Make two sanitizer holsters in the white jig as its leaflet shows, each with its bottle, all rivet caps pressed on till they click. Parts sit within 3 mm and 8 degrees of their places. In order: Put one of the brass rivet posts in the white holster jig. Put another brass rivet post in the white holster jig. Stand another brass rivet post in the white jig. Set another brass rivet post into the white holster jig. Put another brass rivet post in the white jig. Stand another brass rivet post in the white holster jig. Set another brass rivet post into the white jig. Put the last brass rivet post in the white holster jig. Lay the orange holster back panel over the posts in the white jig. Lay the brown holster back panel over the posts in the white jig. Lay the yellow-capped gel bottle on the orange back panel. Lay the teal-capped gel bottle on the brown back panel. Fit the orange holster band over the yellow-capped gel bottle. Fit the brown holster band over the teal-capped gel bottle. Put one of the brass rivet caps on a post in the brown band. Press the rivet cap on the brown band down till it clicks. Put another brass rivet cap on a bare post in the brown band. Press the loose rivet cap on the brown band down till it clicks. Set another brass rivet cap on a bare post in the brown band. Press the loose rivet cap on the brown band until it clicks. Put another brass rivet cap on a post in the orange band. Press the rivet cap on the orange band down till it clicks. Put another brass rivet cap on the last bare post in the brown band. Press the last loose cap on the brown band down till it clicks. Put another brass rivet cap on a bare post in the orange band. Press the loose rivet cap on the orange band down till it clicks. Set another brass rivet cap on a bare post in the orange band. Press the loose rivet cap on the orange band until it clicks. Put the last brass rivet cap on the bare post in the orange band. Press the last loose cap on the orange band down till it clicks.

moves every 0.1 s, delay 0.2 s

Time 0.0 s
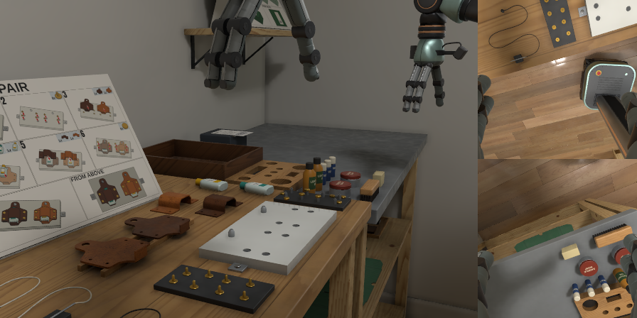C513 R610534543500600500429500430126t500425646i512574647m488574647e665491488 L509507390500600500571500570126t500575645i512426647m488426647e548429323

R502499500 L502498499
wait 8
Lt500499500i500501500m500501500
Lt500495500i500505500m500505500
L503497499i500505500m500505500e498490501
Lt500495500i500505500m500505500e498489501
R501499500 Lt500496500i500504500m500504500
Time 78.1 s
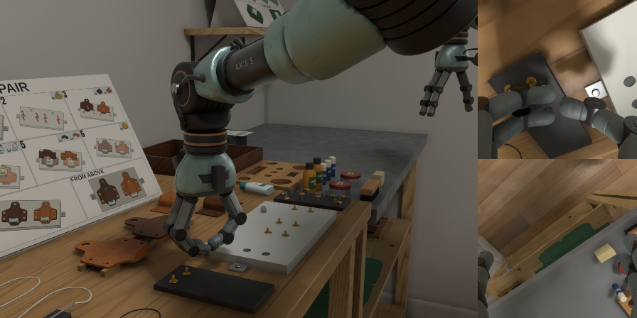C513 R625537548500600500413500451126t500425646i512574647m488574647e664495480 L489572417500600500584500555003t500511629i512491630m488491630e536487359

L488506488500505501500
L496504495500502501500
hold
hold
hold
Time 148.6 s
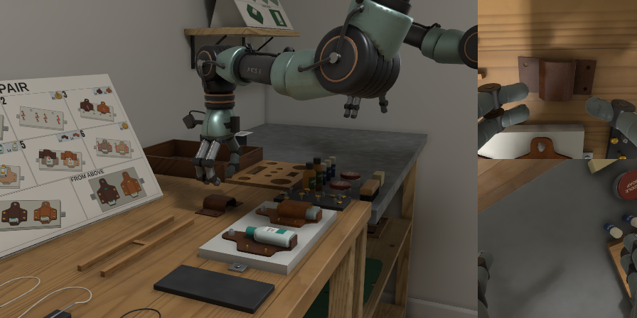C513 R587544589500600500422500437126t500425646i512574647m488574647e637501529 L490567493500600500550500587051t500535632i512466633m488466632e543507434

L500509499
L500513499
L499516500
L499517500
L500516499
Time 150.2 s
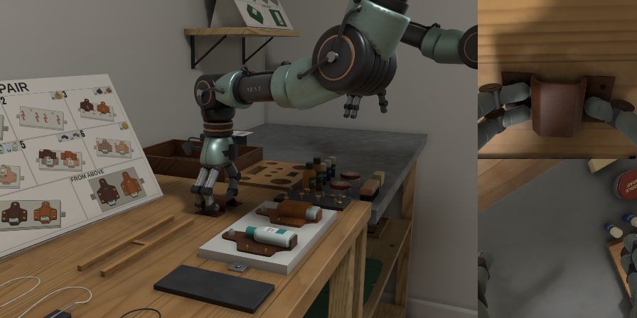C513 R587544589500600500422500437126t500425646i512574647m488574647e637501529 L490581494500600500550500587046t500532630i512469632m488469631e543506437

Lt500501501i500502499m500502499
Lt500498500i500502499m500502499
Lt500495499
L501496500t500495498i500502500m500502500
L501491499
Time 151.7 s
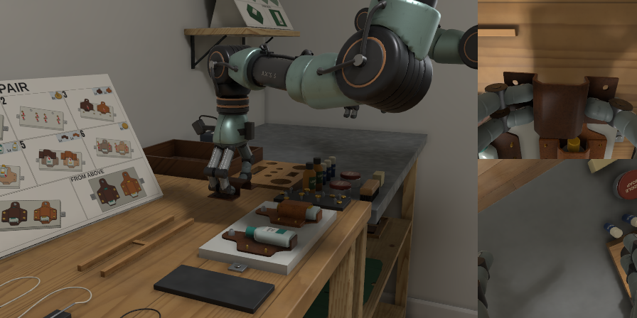C513 R587544589500600500422500437126t500425646i512574647m488574647e637501529 L497567476500600500548500588042t500532629i512472631m488472631e548509414

L520500451500498499500
L520500452500498500500
L520500453
L517501461500499500500
L511505473
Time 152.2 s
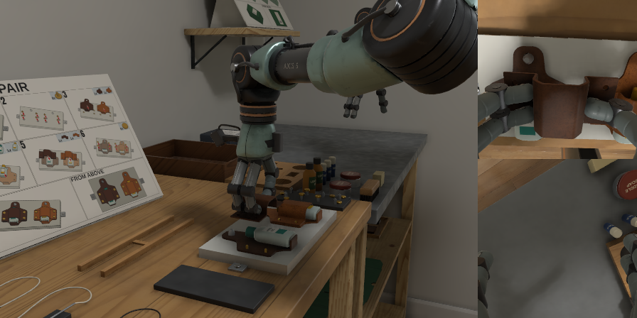C513 R587544589500600500422500437126t500425646i512574647m488574647e637501529 L507567450500600500545500590042t500532629i512472631m488473631e548498382

L506506487
L503503495
hold
hold
hold
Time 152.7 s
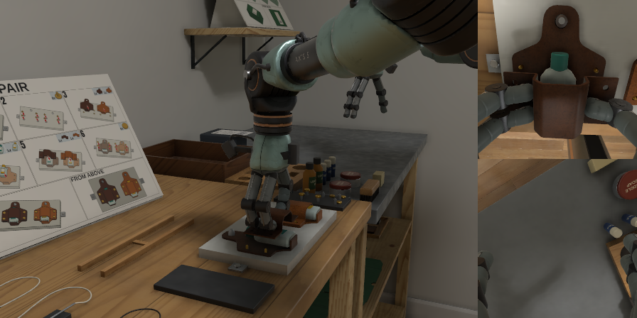C513 R587544589500600500422500437126t500425646i512574647m488574647e637501529 L513569437500600500544500590042t500532629i512472631m488473631e547487369

hold
L497503500
L494507501500499500500
L496509501
L499509500
L501507500
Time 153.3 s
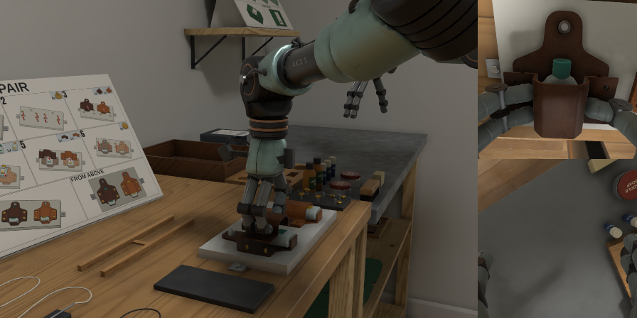C513 R587544589500600500422500437126t500425646i512574647m488574647e637501529 L511571437500600500543500590042t500532629i512472631m488473631e547489371

L502505499
L501504499
L501503500
L501503500
L501503500
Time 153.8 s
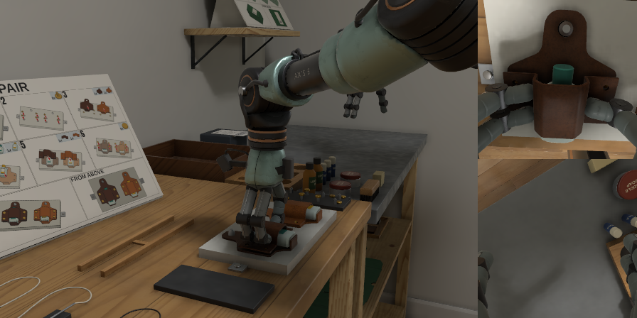C513 R587544589500600500422500437126t500425646i512574647m488574647e637501529 L511575438500600500543500590042t500532629i512473631m488473631e549491373

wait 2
Lt500497499i500503499m500503499
Lt500499500i500501500m500501500
Lt500501500i500499500m500499500
Lt500502500i500498500m500498500
Lt500503501i500496500m500496500
Lt500503502i500496501m500496501
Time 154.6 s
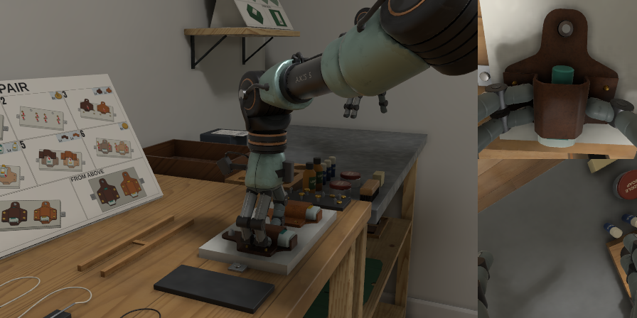C513 R587544589500600500422500437126t500425646i512574647m488574647e637501529 L511576438500600500543500590044t500533630i512472631m488472631e550492373

Lt500502502i500496502m500496502
hold
L501499499
L500496499i500498501
L500492499m500499501
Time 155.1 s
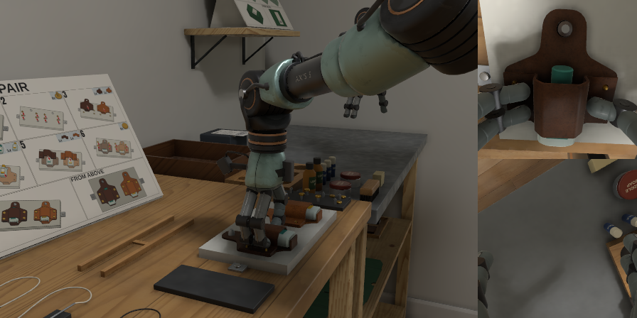C513 R587544589500600500422500437126t500425646i512574647m488574647e637501529 L511576438500600500543500590051t500536631i512468632m488468632e550492373

L501485500m500499500
L502479499t500499500
L501475499
L501474500
L501483500t500499500
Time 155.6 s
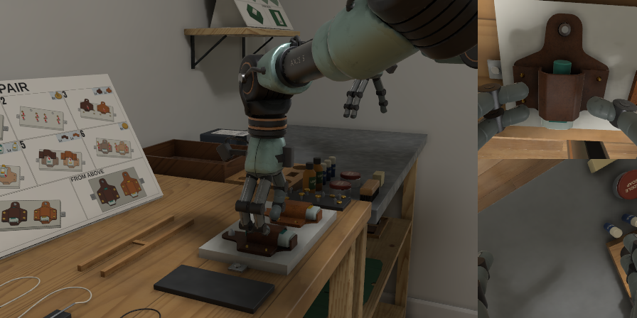C513 R587544589500600500422500437126t500425646i512574647m488574647e637501529 L511569438500600500543500590052t500536632i512466633m488466633e546488370

hold
hold
Li500501500
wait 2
L501499500
hold
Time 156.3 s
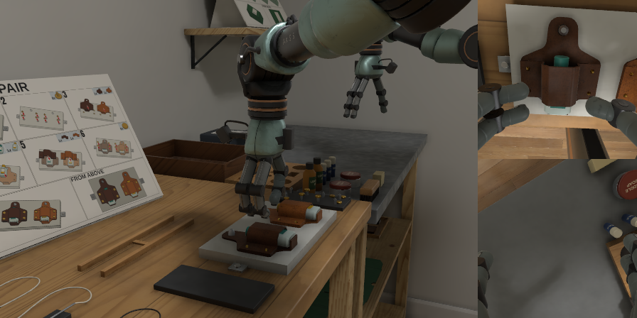C513 R587544589500600500422500437126t500425646i512574647m488574647e637501529 L511564438500600500543500590051t500535632i512467633m488466632e540482367

hold
L502498500
B498494500
B494484500
B488471500
B484461501
L506497501 B480451501
B478445501
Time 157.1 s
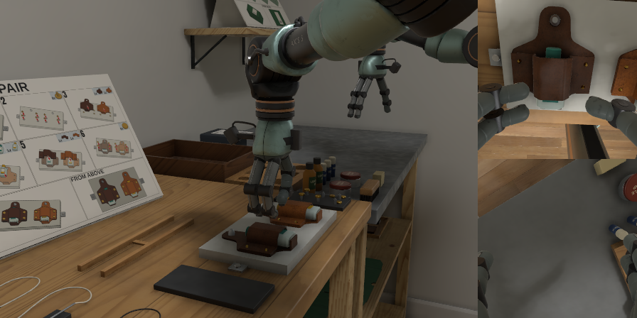C513 R592544591501600500422501437126t500425646i512574647m488574647e643501531 L516564439500600500543500590051t500535632i512467633m488466632e547482369

B477441500
B477441500
B478444501
B480449501
B483457500
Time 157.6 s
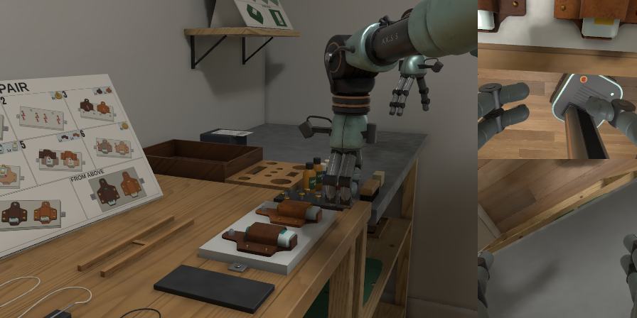C513 R624544601500600500423500437126t500425646i512574647m488574647e673501541 L548564449500600500543500590051t500535632i512467633m488466632e577483379

B486465500
B491478500
B496490500
hold
hold
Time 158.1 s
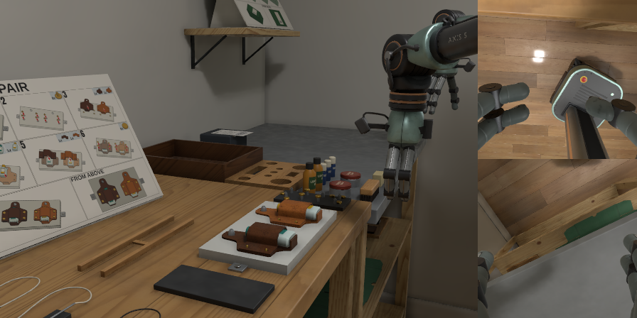C513 R646544608500600500423500437126t500425646i512574647m488574647e695501548 L570563456499600500543501590051t500535632i512467633m488466632e600483386

hold
hold
hold
hold
hold
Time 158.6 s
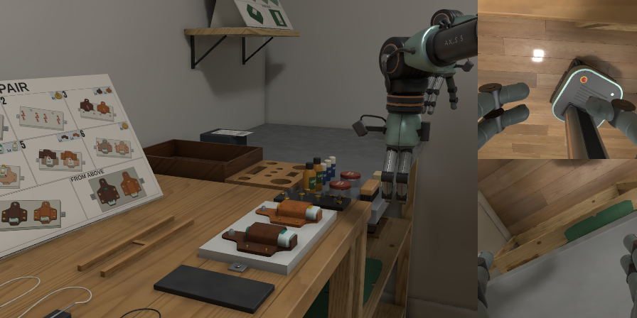C513 R645544608500600500423500437126t500425646i512574647m488574647e695501548 L569564456500600500543500591051t500535632i512467633m488466632e600483386

hold
hold
L495499507500505500500t500498498i500502498m500503498
L490499516500511500500t500489498i500510498m500511498
L484499526500521500500t500488498i500511498m500512498
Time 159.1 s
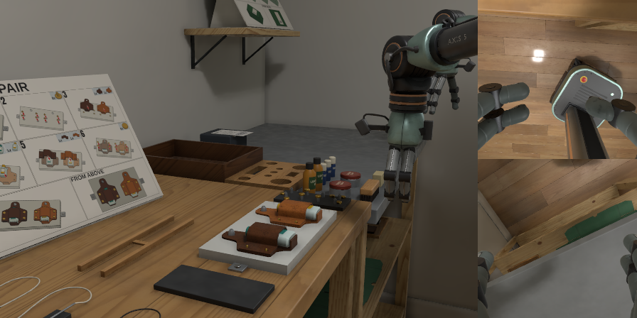C513 R646544608500600500423500437126t500425646i512574647m488574647e695501548 L570564456500600500543500590051t500535632i512467633m488466632e600483386

L479499533500530500500i500511499m500512499
L477499535500534500500t500490500i500512500m500512500
L478499533500537501500t500499500i500500499m500499500
L480499530500538501500t500498498i500500499m500499499
L480499530500538501500t500499500i500504500m500504500
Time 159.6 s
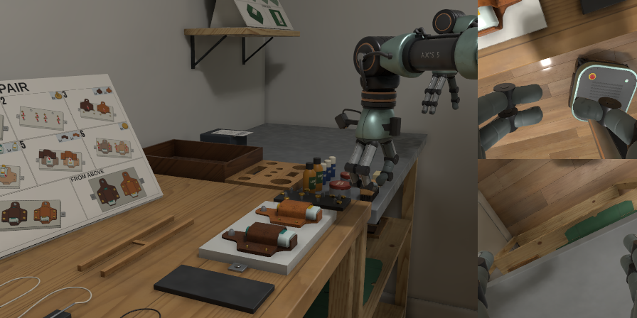C513 R646544608500600500423500437126t500425646i512574647m488574647e695501548 L560564470501600500576499565024t500521630i512480631m488481630e602497403

R502499499 L480499530500538500500t500497500i500504500m500505500
L479499531500538500500t500496501i500504501
L478499534500537501500t500500499i500501500m500500499
L477499535500536501500t500498499i500502499m500501499
L479498532500529500500t500501500i500501500m500500501
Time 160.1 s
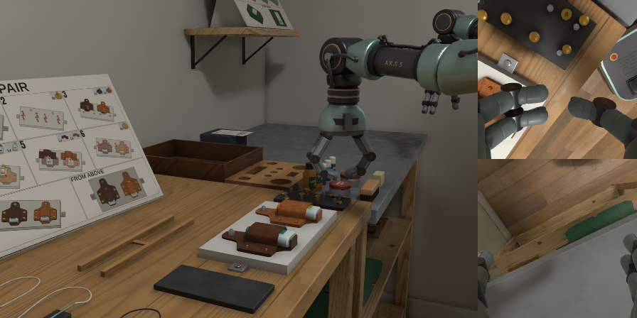C513 R646544608500600500423500437126t500425646i512574647m488574647e695501548 L549564485501600500600499507017t500518629i512484630m488484630e599505426

L484498525501520500500t500499499i500502499m500502500
L492498513501510501500t500498501i500501501m500501501
Lt500498500i500501500m500501500
Lt500499501
hold
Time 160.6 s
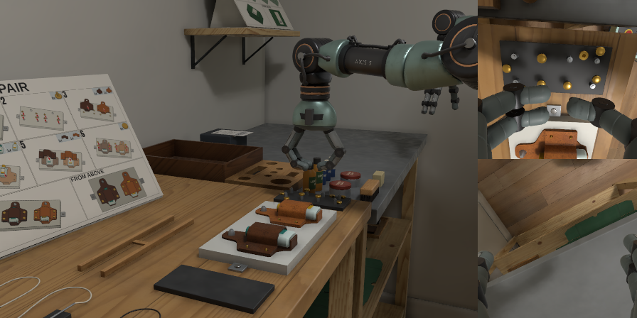C513 R646544608500600500423500437126t500425646i512574647m488574647e695501548 L538564502500600500590500457014t500517629i512486630m488486630e594504444

hold
hold
L502509495500504500500
L504518491500508500500
L505521488500509500500
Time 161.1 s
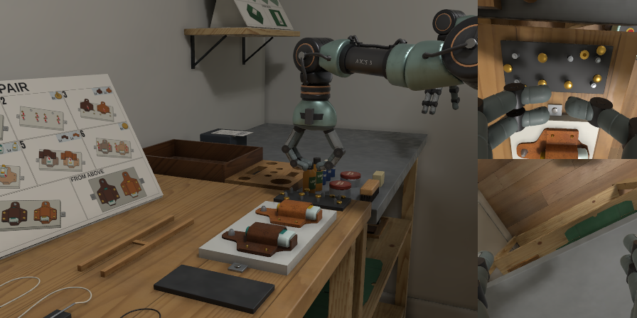C513 R646544608500600500423500437126t500425646i512574647m488574647e695501548 L538564501500600500590500456012t500516630i512486630m488486630e594504444

L505519489500509500500
L504511493
L502503498
hold
hold
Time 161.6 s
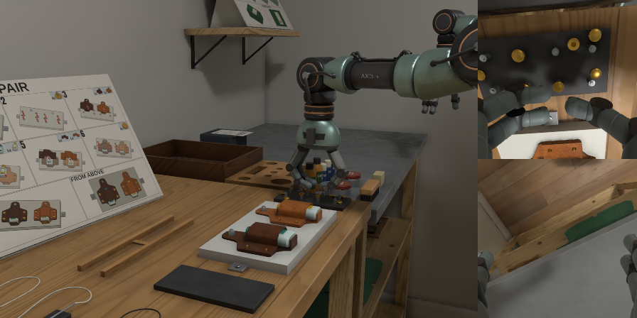C513 R646544608500600500423500437126t500425646i512574647m488574647e695501548 L540573497500600500583500445012t500516630i512486630m488486630e596505441

hold
hold
L501502500
L502505500
L502506500
L501506499
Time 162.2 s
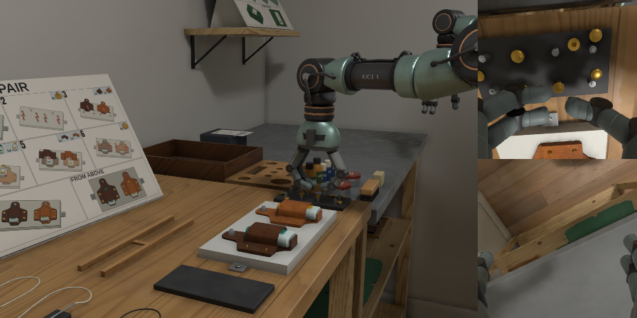C513 R646544608500600500423500437126t500425646i512574647m488574647e695501548 L540573497500600500583500445012t500516630i512486630m488486630e596505441

L501505499
L501504500
hold
hold
hold
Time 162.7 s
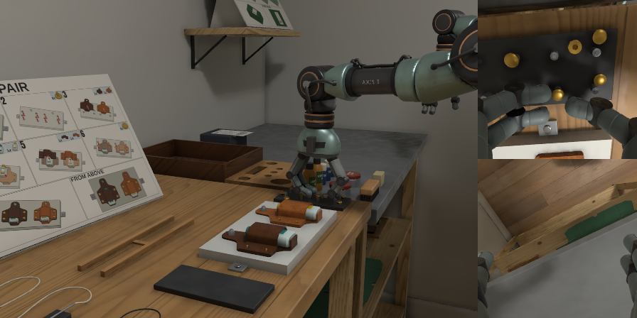C513 R646544608500600500423500437126t500425646i512574647m488574647e695501548 L540577497500600500583500445012t500516630i512486630m488486630e597505442

Lt500495500i500505500m500505500
hold
Lt500495500i500505500m500505500
Lt500499500i500502500m500505500
Lt500501499i500500499m500505500
Lt500500499i500501499m500500499
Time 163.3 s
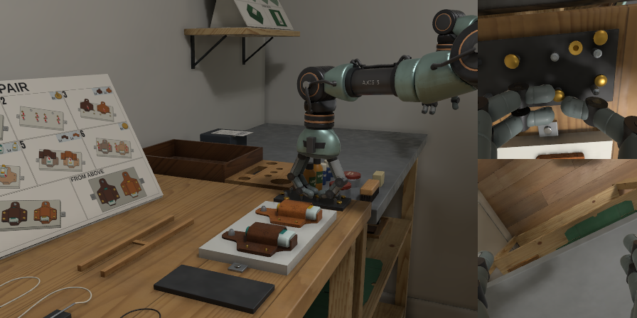C513 R646544608500600500423500437126t500425646i512574647m488574647e695501548 L540577497500600500583500445005t500512630i512490631m488491631e597505442

Lt500498498i500502499m500500499
Lt500497499
L501498499i500503499
L501497499
L501491499
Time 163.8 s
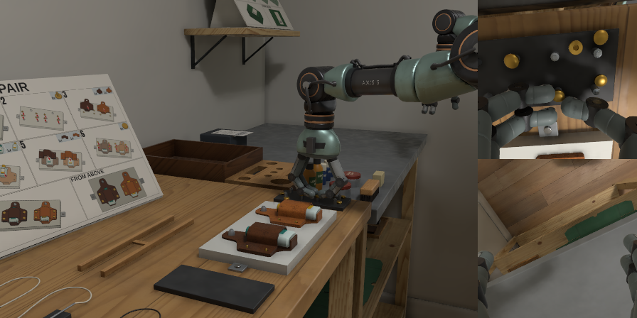C513 R646544608500600500423500437126t500425646i512574647m488574647e695501548 L540577497500600500583500445003t500512629i512490631m488493630e597505442

L500482499
L497478492
L493479480500498500500
L487484466500495500500
L482492455500493500500
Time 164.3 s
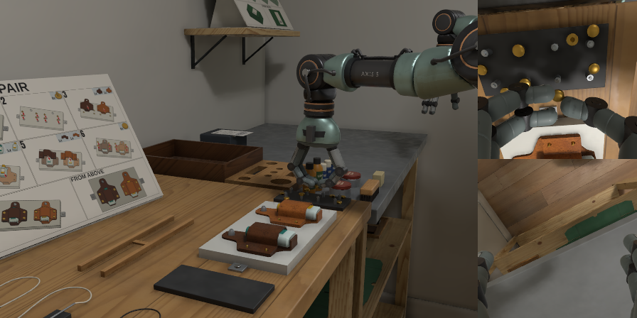C513 R646544608500600500423500437126t500425646i512574647m488574647e695501548 L539572496500600500583500445003t500512630i512489631m488493630e596505440

L480498449500492500500
L479499448500490500500
L479499449500489500500
L479499449500489500500
L480499448500489500500
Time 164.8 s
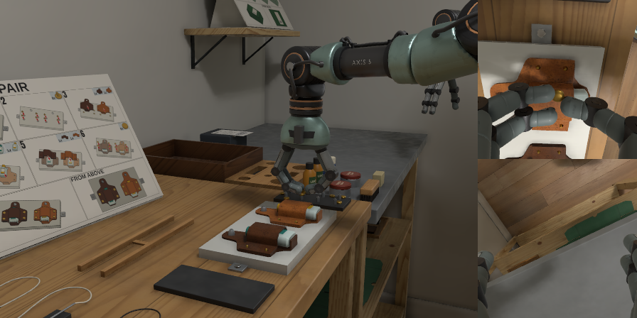C513 R646544608500600500423500437126t500425646i512574647m488574647e695501548 L529568470500600500591500458003t500512630i512489631m488493630e588497419

L480499448500489500500
L480499449500490500500
L480498448500490500500
L481499451500492500500
L482502455500494501500
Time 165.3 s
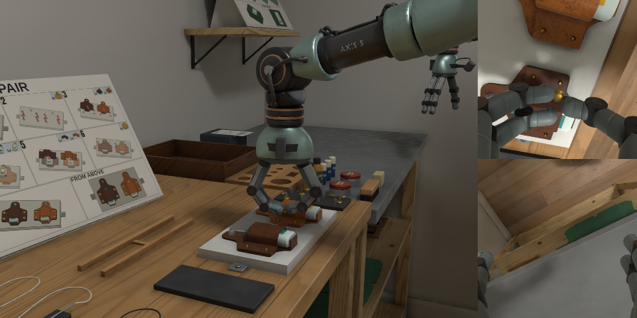C513 R646544608500600500423500437126t500425646i512574647m488574647e695501548 L517568442500600500597499477003t500512630i512489631m488493630e580483403

L487507467500495501500
L493512481
L499511493500499500500
L501505499
L502500500
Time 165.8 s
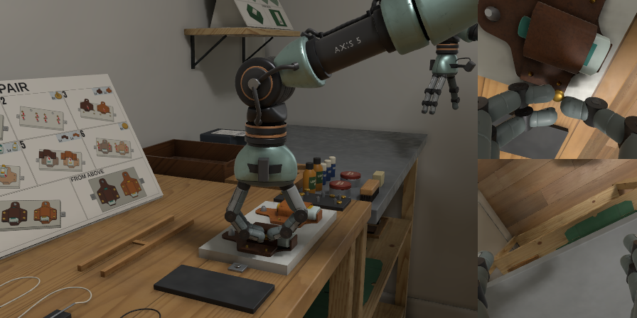C513 R646544608500600500423500437126t500425646i512574647m488574647e695501548 L510572425500600500599500486003t500512630i512489631m488493630e578478401

hold
hold
hold
L502501502
L502503503
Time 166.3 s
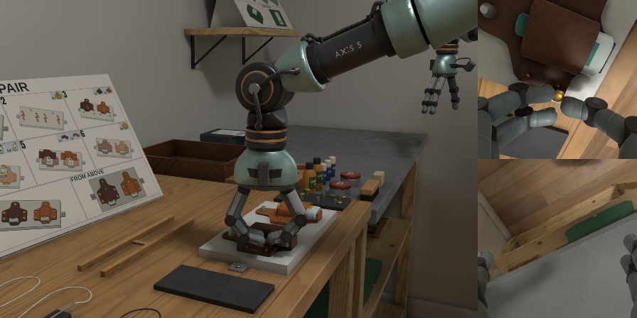C513 R646544608500600500423500437126t500425646i512574647m488574647e695501548 L510573424500600500599500486003t500512630i512489631m488493630e578479401

L502504502
L501503501
L502503500
L502503500
L501502500
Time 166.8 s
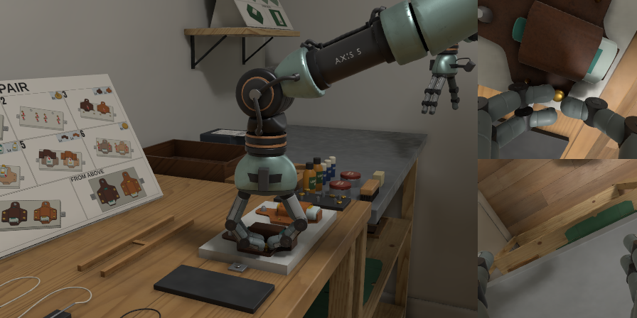C513 R646544608500600500423500437126t500425646i512574647m488574647e695501548 L510575425500600500599500486003t500512630i512489631m488493630e578481403

L501501500
hold
hold
hold
Lt500499500i500502499
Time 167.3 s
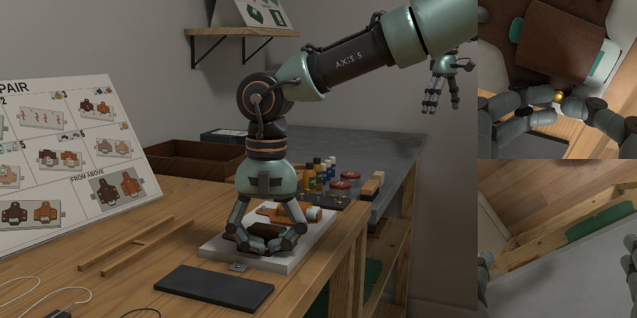C513 R646544608500600500423500437126t500425646i512574647m488574647e695501548 L510576426500600500599500486003t500512630i512489631m488493630e578482404

Lt500499500i500501500
Lt500501500i500499500m500498500
Lt500503500i500497500m500497500
Lt500504500i500496500m500496500
Lm500496500
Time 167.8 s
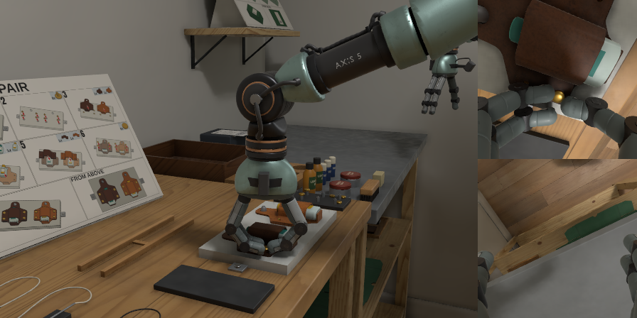C513 R646544608500600500423500437126t500425646i512574647m488574647e695501548 L510576426500600500599500486004t500512630i512489631m488492630e578482405

Lm500496501
hold
L501496499
L501492499
L498489501500500503500i500501500
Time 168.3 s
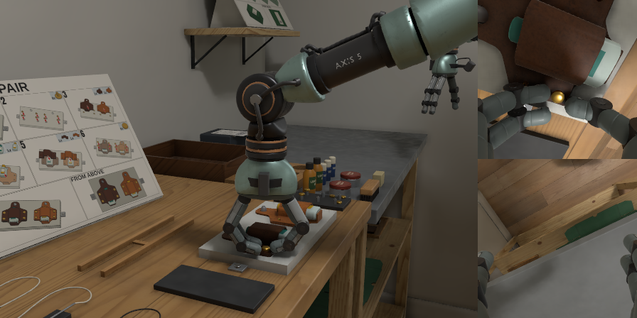C513 R646544608500600500423500437126t500425646i512574647m488574647e695501548 L510576425500600500599500486012t500516630i512486631m488487630e578482405

L491491504501500510500
L486494505502500515500t500499500
L484495506503500516500
L487498505502500513500
L494503503501500507500
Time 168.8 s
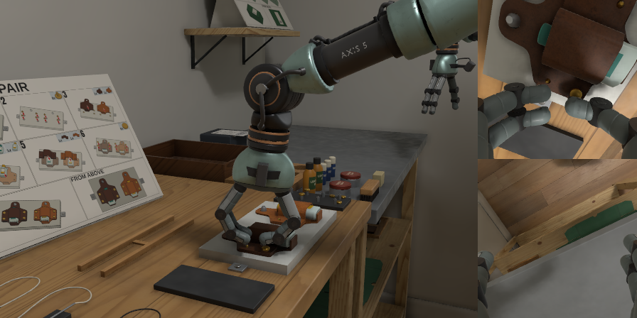C513 R646544608500600500423500437126t500425646i512574647m488574647e695501548 L505573427485599502598515486012t500515630i512486631m488487631e579479400

L499508502
L500512500
L500514499t500501500
L501518498
L500520498
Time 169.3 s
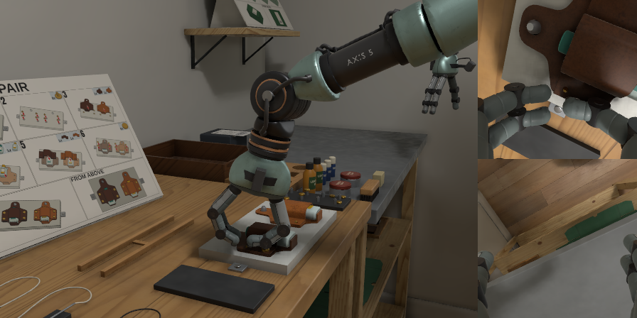C513 R646544608500600500423500437126t500425646i512574647m488574647e695501548 L501575428476597503596524487010t500513628i512486631m488487631e581481400

L499520498t500505505
Lt500506506
Lt500507507
Lt500507508
L500514498t500508508
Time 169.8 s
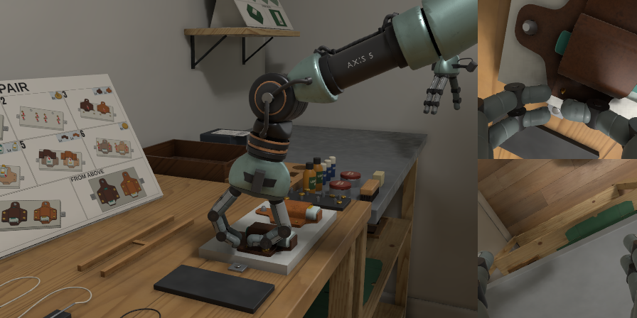C513 R647544608500600500423500437126t500425646i512574647m488574647e695501548 L501576428478598503597522486008t500512625i512486631m488487631e580483404

L501503498t500508508
L502493498t500508507
L503483498t500507505
L505478502t500503502
L508482509500501501500t500497497
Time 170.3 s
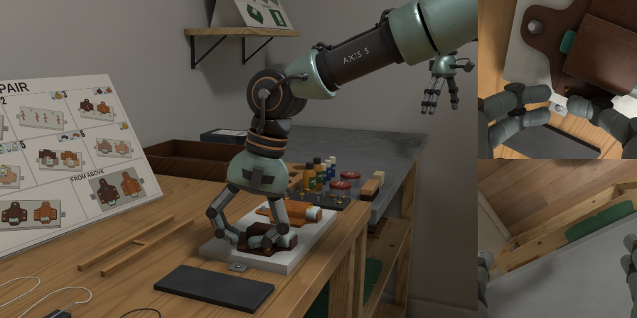C513 R645544608500600500423500437126t500425646i512574647m488574647e695501548 L501574428478597503597522487015t500519633i512486631m488487631e580481400

L512490519500502500500t500495496
L514495531500503498500t500496496
L516499540500504497500
L519500546499505496500t500499499
L521499547499506496500
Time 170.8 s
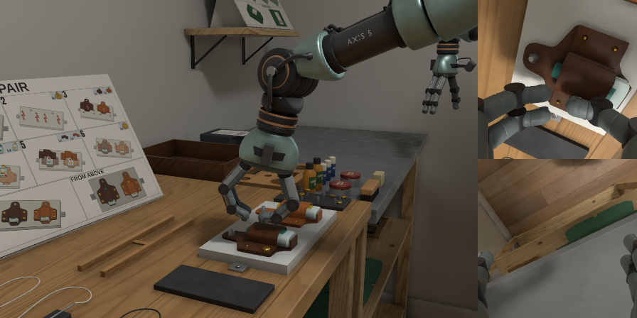C513 R646544608500600500423500437126t500425646i512574647m488574647e695501548 L505568436478597504596522484013t500516631i512486631m488487631e580477397

L522498548499507495500
L522498548499507495500
L521498547498507495500
L521499547498507494500
L521499548498507494500
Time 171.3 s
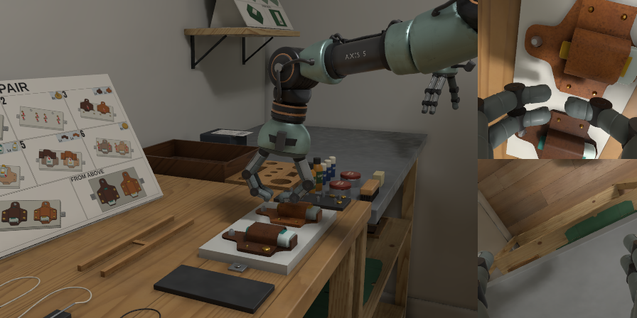C513 R646544608500600500423500437126t500425646i512574647m488574647e695501548 L517568464487599504595513472012t500515630i512486631m488487631e584491410

L521499548498507495500
L521498548498506496500
L520500544499505497500
L519503540499504497500
L514508529499503498500
